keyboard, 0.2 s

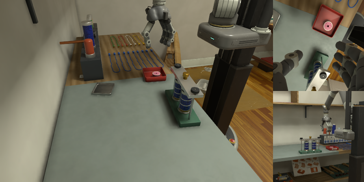R 102 295 880, 0 100 -1, 88 0 47, 80, tips 0 -52 176, 30 50 178, 0 51 178, -30 50 178. Base. Camera 548, -1 56 83, 100 1 0

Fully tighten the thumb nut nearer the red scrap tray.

> a12 r2 w15
